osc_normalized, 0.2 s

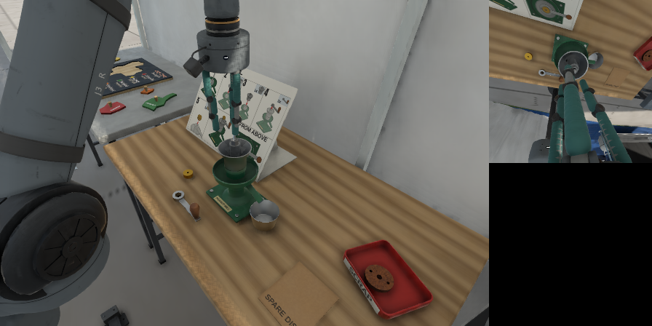R 570 110 250, 1 1 -100, 84 -54 0, 42. Base. Camera 252 -338 573, 49 60 -63, 77 -64 -1

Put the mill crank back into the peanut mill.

[-0.163, 0.135, -0.019, 0.007, -0.008, 0.283, 0.15, 0.000, 0.000, 0.000]
